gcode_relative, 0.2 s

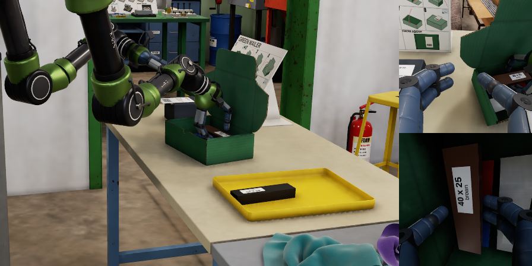R 652 -9 861, 30 -4 -95, -94 13 -30, 48, tips 0 -33 145, 12 32 147, -12 32 147. L 628 194 1010, 79 -39 -47, -44 -90 1, 32, tips 0 25 145, 12 -23 146, -12 -24 147. Base. Camera -621 -1474 1384, 61 74 -26, 78 -63 3

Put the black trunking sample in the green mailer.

T1 G91 G1 X-1.1 Y0.0 Z14.0 A0.1 B0.6 C0.0 S48.1
T2 G91 G1 X0.0 Y0.0 Z0.0 A0.0 B0.0 C0.0 S32.2
